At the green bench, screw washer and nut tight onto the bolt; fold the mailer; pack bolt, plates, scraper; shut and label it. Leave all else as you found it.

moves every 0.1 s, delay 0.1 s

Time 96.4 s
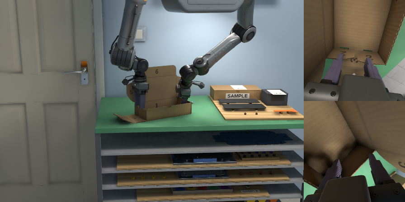C515 R544637755492583556488444582064e620539740 L487635723499600501541501409049e473557643

R502506500504500491500
R502506499504500491500
R502506499504499491500
R502507499503499493500
R503508499501499495500
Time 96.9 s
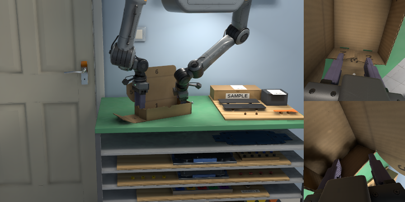C515 R543638755505578563480439577065e612542739 L487635723499600501541501409049e473557643

R503509499500499496500
R503511499
R503513499
R503514499
hold
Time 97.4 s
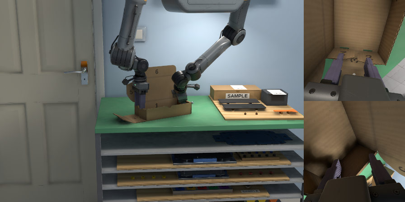C515 R543639755508575566478437574066e607543738 L487635723499600501541501409049e473557643

R503512499495498500500 L502511495
R502510498494498502500 L502510495
R501507497492498505500 L502509495
R499505497490498509500 L502508495
R499503496489498510500 L502507495
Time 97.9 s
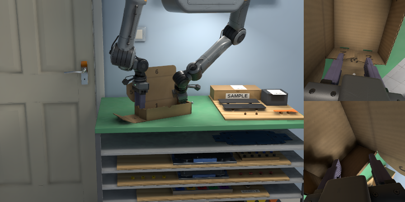C515 R543639755505576565480437575065e609542739 L487635723499600501541501409049e473557643

R499504497492499507500
hold
hold
hold
R500502498 L495494492501496500515
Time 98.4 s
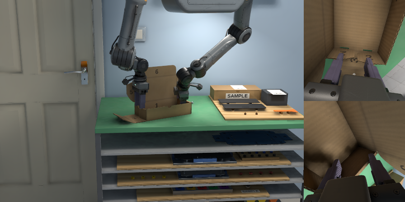C515 R542638755496580559486441579065e615541739 L487635722499600501541501409049e473557643

R501499498497499501500 L487483488503492501500
R501497498494499507500 L473485483504492502500
R502496500492500513500 L464495481504494502500e479493474
R504498502490500517500 L460500479503496501500e474490474
R503501502489499518500 L460502478503496501500
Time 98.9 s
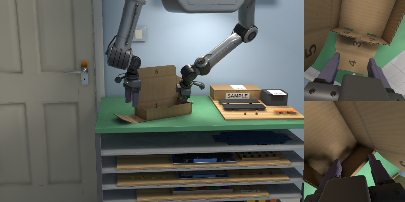C515 R543637754485584552493447584064e623539740 L475630714497600506551507415064e470556632

R503505502493500512500 L462506480503496501500
R500508500498500505500 L463512481503496502500
R498507499 L464520484503496503500
L469526487503496503500
L482517493502497502500
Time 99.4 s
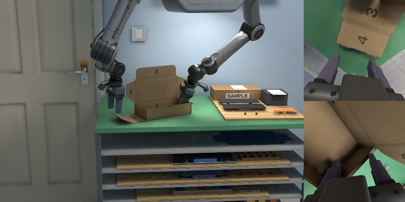C515 R544638755472584546501452588065e631537739 L454637705492599512557514419064e456549620

L494505497
hold
hold
L502511500502500497500
L504521501504500493500
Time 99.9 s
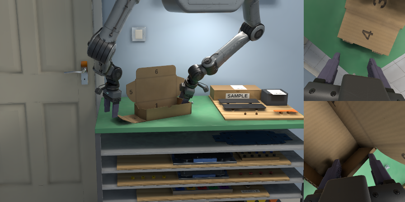C515 R544638755472584547501452588065e631537739 L451640704492599513559516421064e454547618

L510515504507499488500
L515504508509498484500
L519494510508497483500
L524488513507494484500
L525486515503486486500
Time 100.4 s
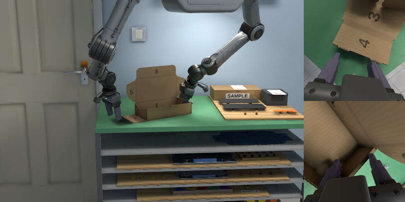C515 R544638756472584547501451587065e631537739 L457643707516595526565510424064e455548618

L521486511498479489500
L515484508492476496500
L513484506488475502500
L514485507488474505500e528512509
L515486507488474507500
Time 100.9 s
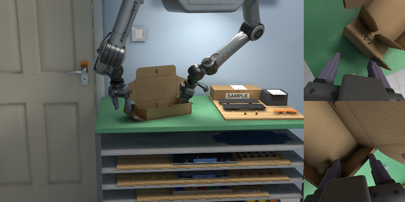C515 R544638756472584547501451587065e631537739 L467634712514596522590497456064e464552620

R501506497 L518488506489476508500
L518489508491478508500
L520491507492479507500
L521493508493479507500
L521497507494481507500
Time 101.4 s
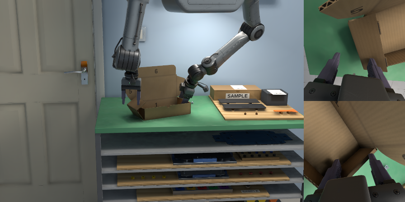C515 R544638756472584547501451587065e631537739 L477629716495600507600505498064e478558626

L521501507495483506500
L521506508497486503500
L519511508500490500500
L514514507504500495500
L509515506507509492500
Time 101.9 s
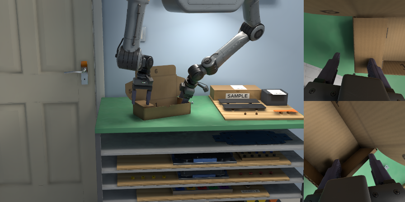C515 R544638756472584547501451587065e631537739 L489631720490599499597510522064e480558635

L505514506506517495500
L502512505504524502500
L497510503502526508500
L494508500500524513500
L494503501503518517500
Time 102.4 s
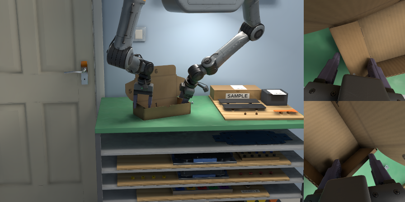C515 R544638756472584547501451587065e631537739 L490637723490599510598512485064e470556637

L496498502507512519500e464484519
L498495502511512516500e464481519
L502495501515516510500e463478520
L502495501517521503500e465478511
L505496501515524497500
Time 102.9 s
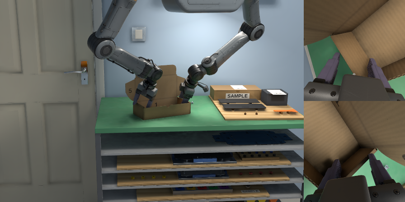C515 R544638756472584547501451587065e631537739 L488636725470589535584542465065e450547648

L504499499509518496500
hold
hold
L496501506500504500500
L492502514500507500500
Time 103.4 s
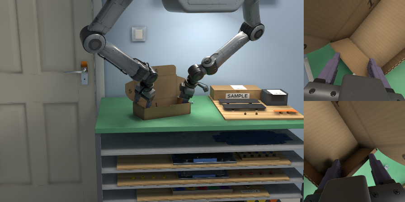C515 R544638756472584547501452587065e631537739 L490635726483585551577543453064e441541648

L492504511499504501500
L497507503498501503500
L499509499498500505500
L499512498497500506500
L498515498496501506500
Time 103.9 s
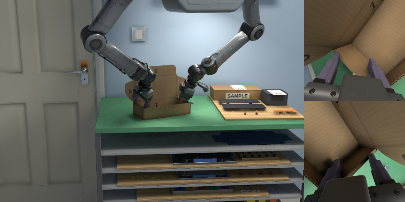C515 R544638756472584547501452587065e631537739 L488636730482584551572547449065e441540650

L498517498495501505500
L498517498495501503500
L498515498
L498508498495501500500
L498502498494501501500
